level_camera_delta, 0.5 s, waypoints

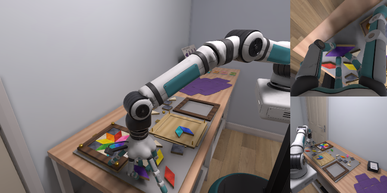R -29 468 436, 0 100 0, 52 0 85, 36, tips 0 -25 147, 108 -35 134, 15 22 147, -15 20 146, -106 -34 135. Base. Camera 520, -1 40 92, 100 3 0

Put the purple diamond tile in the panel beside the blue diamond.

R564466577501481500497t500502499i502499498m499497499r500500500l497499497
